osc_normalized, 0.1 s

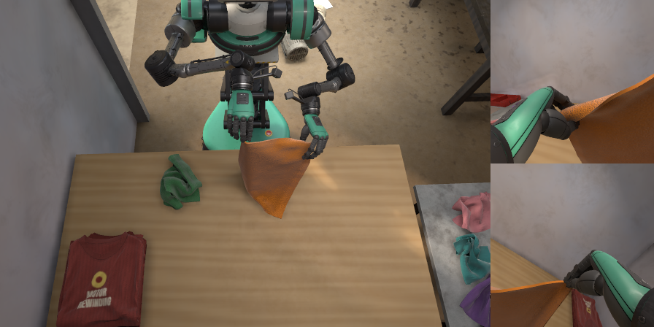R 619 -14 1237, 52 -2 -85, 85 -2 52, 0, tips 14 45 125, 23 48 125, 5 51 128, -13 47 121, -28 49 109. L 612 184 1090, 66 -33 -67, -73 -50 -46, 1, tips 16 -40 123, 21 -57 125, 4 -57 124, -13 -53 122, -28 -55 109. Base. Camera 1116 -27 2176, -40 1 -92, 2 100 0

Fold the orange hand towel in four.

[0.007, -0.017, 0.006, 0.000, 0.000, 0.000, 1.00, 0.000, 0.000, 0.000, 0.000, 0.000, 0.000, 0.000, 0.000, 0.000, 0.000, 0.000, 0.000, 0.000, 0.000, 0.000, 0.011, 0.018, 0.059, 0.044, 0.030, -0.056, 0.99, 0.000, 0.000, 0.000, 0.000, 0.000, 0.000, 0.000, 0.000, 0.000, 0.000, 0.000, 0.000, 0.000, 0.000, 0.000, 0.000, 0.000, 0.000]
